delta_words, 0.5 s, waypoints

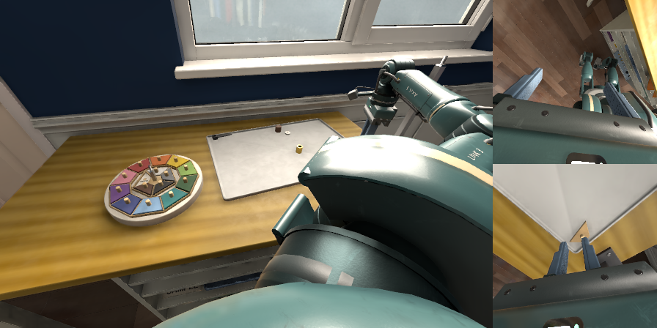R 408 349 557, -1 100 -1, 25 1 97, 25. L -386 23 -179, 0 100 0, 61 0 79, 110. Base. Head -52 40. Camera 447, 0 64 77, 100 0 0

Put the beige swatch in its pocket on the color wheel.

R right 27 down 18 away 11 tipaway 1 L right 0 B500500500
